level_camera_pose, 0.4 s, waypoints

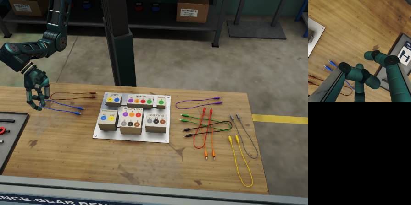R -474 816 655, 5 93 -37, -100 5 1, 29, tips 0 29 106, 17 10 152, -17 10 152. Base. Camera 1866, 0 77 63, 100 0 0
R382704414505593463400505501029t500500500i500500500m500500500 B500500500

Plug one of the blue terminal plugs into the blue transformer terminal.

R387721436545587479414549516029
